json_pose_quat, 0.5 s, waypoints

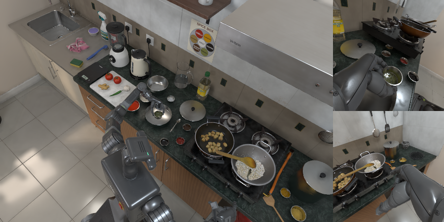R 300 -342 354, 40 58 -71, 82 -57 0, 72, tips 15 -12 123, 15 105 124, 6 44 75, -10 40 66, -22 39 60. L 436 393 122, -36 -71 -61, -89 46 -1, 34, tips 15 -14 124, 14 -80 125, 6 -45 63, -10 -43 55, -22 -42 51. Base. Camera -150 -412 1499, 38 46 -80, 81 -58 5
{"right": {"position": [0.300, -0.342, 0.354], "rotation": [0.175, -0.819, -0.429, -0.338], "gripper": 0.072, "thumb": [0.015, -0.012, 0.123], "index": [0.015, 0.105, 0.124], "middle": [0.006, 0.044, 0.075], "ring": [-0.010, 0.040, 0.066], "little": [-0.022, 0.039, 0.060]}, "left": {"position": [0.436, 0.393, 0.122], "rotation": [0.377, 0.464, -0.768, 0.232], "gripper": 0.034, "thumb": [0.015, -0.014, 0.124], "index": [0.014, -0.080, 0.125], "middle": [0.006, -0.045, 0.063], "ring": [-0.010, -0.043, 0.055], "little": [-0.022, -0.042, 0.051]}, "base": [0.000, 0.000, 0.000]}

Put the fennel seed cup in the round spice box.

{"right": {"rotation": [0.175, -0.820, -0.427, -0.338], "index": [0.015, 0.106, 0.124], "ring": [-0.010, 0.041, 0.066], "little": [-0.021, 0.039, 0.060]}, "left": {"position": [0.422, 0.396, 0.080], "rotation": [0.391, 0.416, -0.796, 0.204], "gripper": 0.019, "thumb": [0.015, -0.026, 0.123], "index": [0.015, -0.068, 0.124], "middle": [0.006, -0.044, 0.064], "ring": [-0.010, -0.043, 0.056], "little": [-0.021, -0.041, 0.052]}}
